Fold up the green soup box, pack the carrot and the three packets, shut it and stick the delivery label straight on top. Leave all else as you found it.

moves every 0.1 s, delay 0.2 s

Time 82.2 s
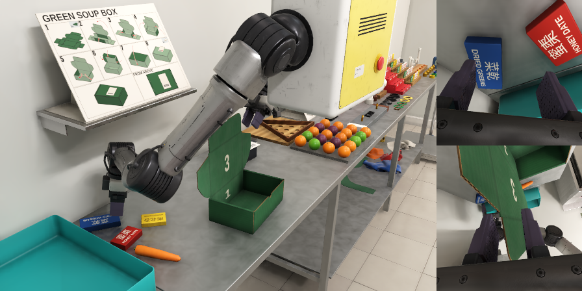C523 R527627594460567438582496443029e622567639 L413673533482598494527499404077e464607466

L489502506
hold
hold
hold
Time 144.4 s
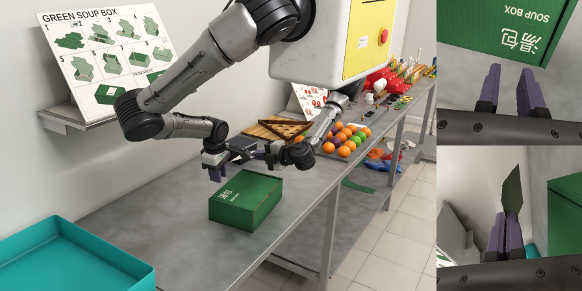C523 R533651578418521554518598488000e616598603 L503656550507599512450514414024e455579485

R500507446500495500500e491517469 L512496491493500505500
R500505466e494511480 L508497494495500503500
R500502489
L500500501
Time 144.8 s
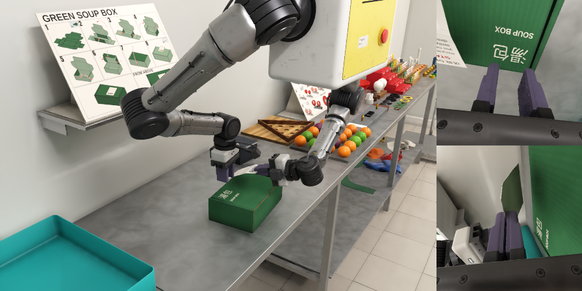C523 R534654554415521548518598489000e612605591 L509655546500600501450501413028e458580489

R500500501
hold
hold
R499509498 L509503515
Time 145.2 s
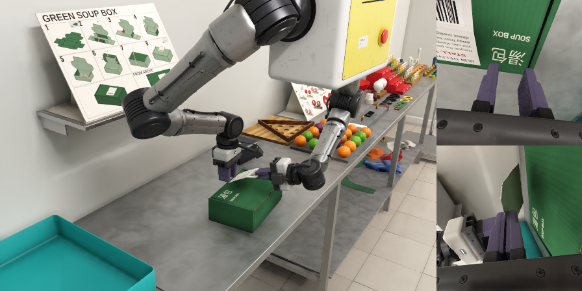C523 R534654553415521548518598489000e612605591 L509655546500600500450500413028e458580489

R499517495 L517506529
R501517496 L521509534
R503514498 L518511529
R503512498 L512513520
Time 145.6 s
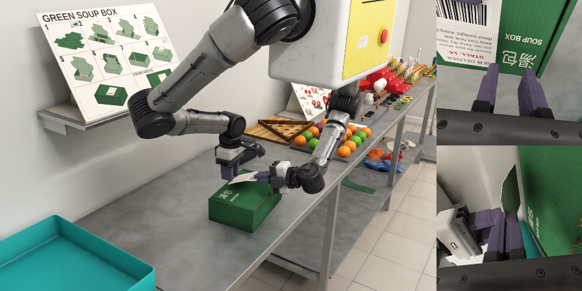C523 R534659552415521548518598490000e611606588 L514657556500600500450500413028e464583497

R503512497 L507514511e513504512
R503512497 L503515505
R502512499 L502515504
R501508500 L502516503
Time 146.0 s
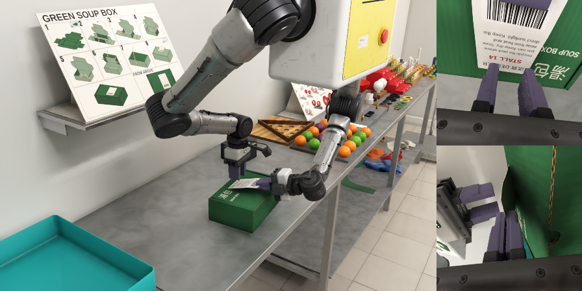C523 R535664551415521548518598489000e610607585 L518662561500600500450500413028e471585503

L501516501
L500514500
L500511499
L500506500
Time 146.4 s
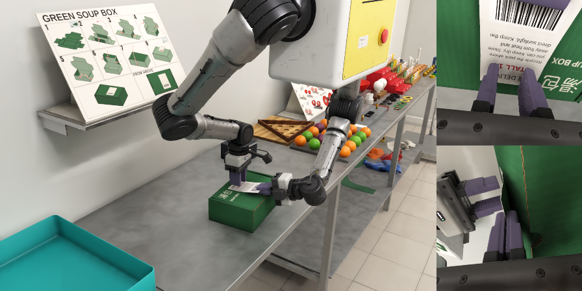C523 R535666551415521548518598489000e610608584 L518670562500600500450500413028e474588503

hold
hold
R501499500500500500510
R501498500500500500509
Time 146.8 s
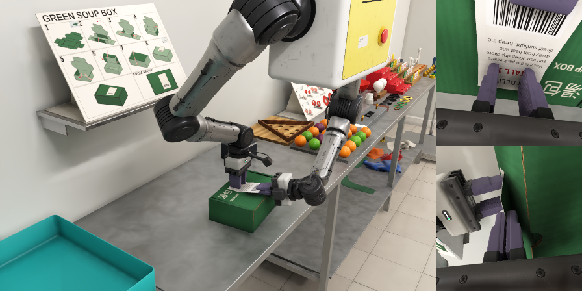C523 R535667551415521548518598489000e610608584 L518670562499600500450500413027e475588503

R501498500
R501498500500500500512
R501498500
R503498499
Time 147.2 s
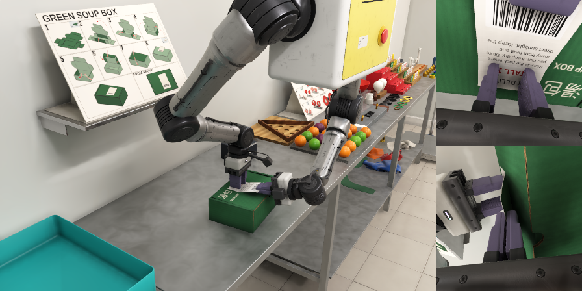C523 R535666551415521548518598489003e610608584 L518670562499600500450500413027e475588503

R512499494
R522499491500500500509e510499500
R529494508e516493514
R530487531500500500510
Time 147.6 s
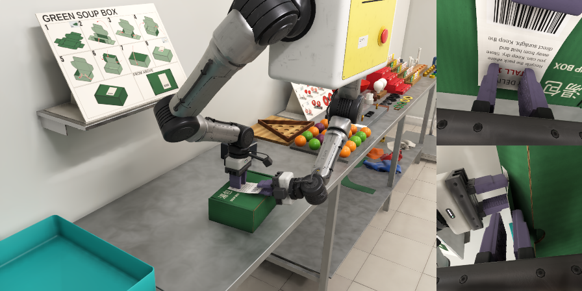C523 R538665549415521548518598489016e613607584 L518670562499600500450500413027e475588503

R531484544
R530484544501500500511 L501504500
R529485544e524473535 L504499498
R529485544500500501511e522471534 L509494495
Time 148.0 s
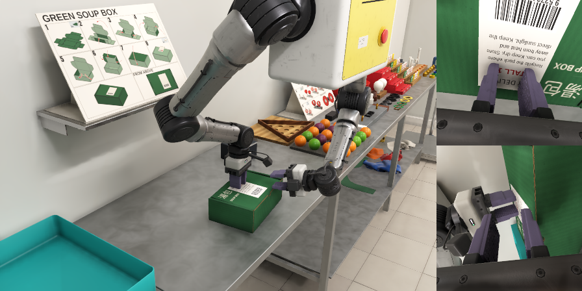C523 R550660562415522548519598489035e624599598 L518670562499600500450500413027e475588503

R529484543e523468530 L517494490
R527485539500500500500e522469525 L521498487
R518491525 L516503490
L506506496
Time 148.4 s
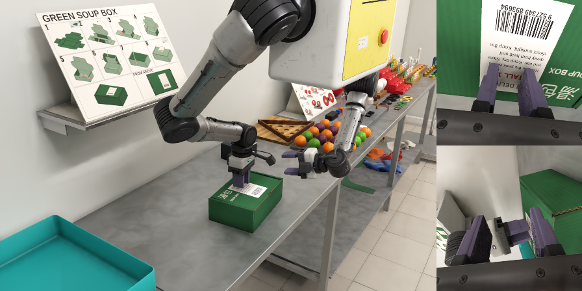C523 R562653580415521548518598489050e633586611 L523668560500600500450500413028e476589502

R499500500 L499506499
L500505499
L505498498
L510493494
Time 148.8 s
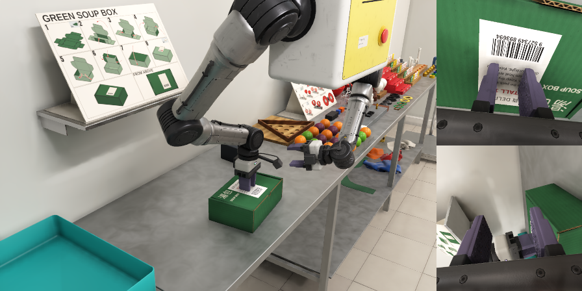C523 R565652585415521548518598489050e634584612 L526670558500600500450500413027e477591502

L517494490e502502500
L521498487e506504500
L516503491
L507506496
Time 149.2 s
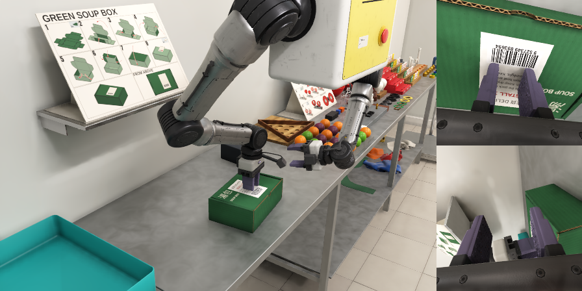C523 R565652585415521548518598489050e634584612 L531668555500600500450500413028e478592502

L500507500
L499506501
L500504500
R500500500
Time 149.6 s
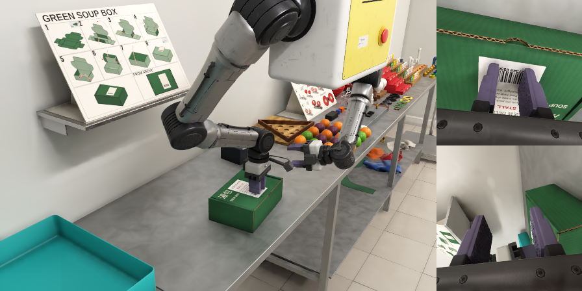C523 R565652585415521548518598489050e634584612 L534670553500600500450500413028e480593501

hold
hold
L500483498499500499505
L500463494499500498532e481489498
L499454484498499497500e474486493
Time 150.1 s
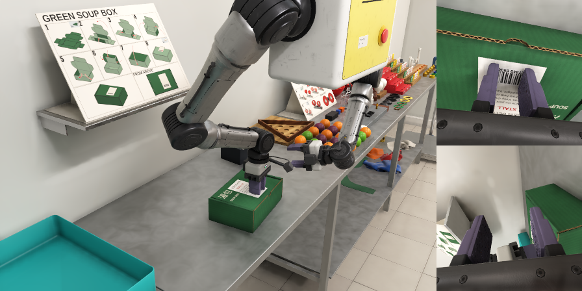C523 R565652585415521548518598489050e634584612 L534670553499600500450500413028e479592501

L501458475497499496540
L512462484499500499540
L522465500502501504540
L518478507502500504540
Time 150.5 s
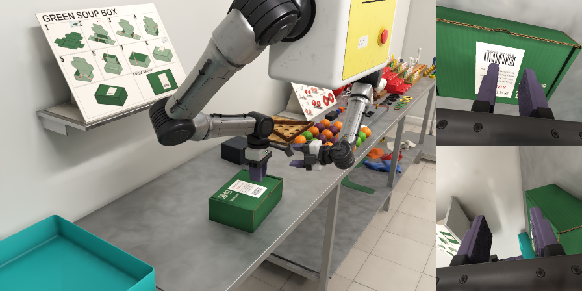C523 R565652584415521548518598489050e634584612 L535652546504600498451500413028e471588498

L507492503501500502540
L499500499500500500535
hold
hold
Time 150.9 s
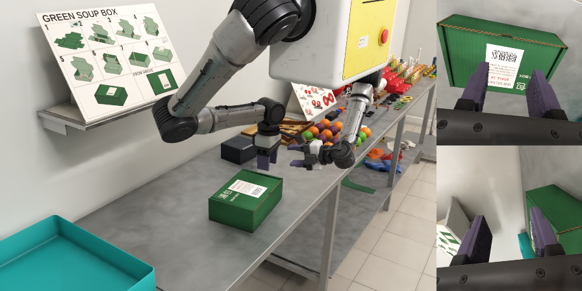C523 R565652585415521548518598489050e634584612 L540645547499600500450500413058e473588502

hold
hold
hold
hold
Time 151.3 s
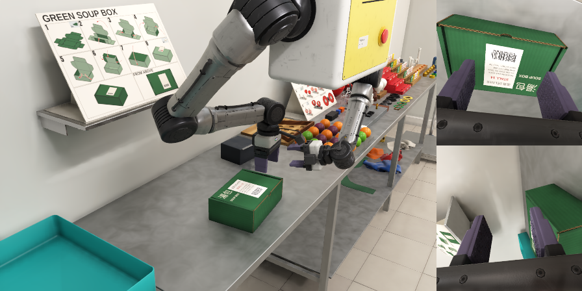C523 R565652585415521548518598489050e634584612 L540645548500600500450500413079e473588502

hold
hold
hold
hold
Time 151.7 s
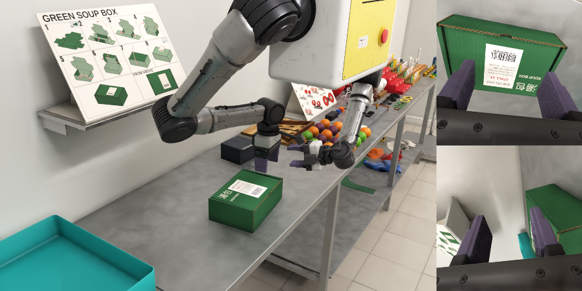C523 R565652585415521548518598489050e634584612 L540645548500600500450500413079e473588502

hold
hold
hold
hold
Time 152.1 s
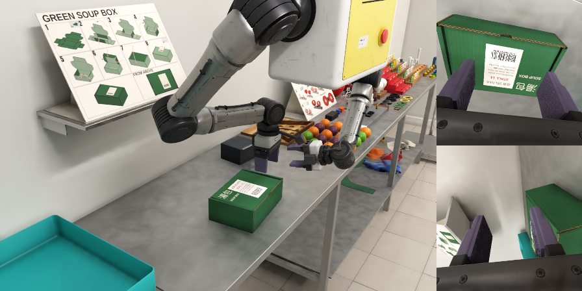C523 R565652585415521548518598489050e634584612 L540645548500600500450500413079e473588502

done
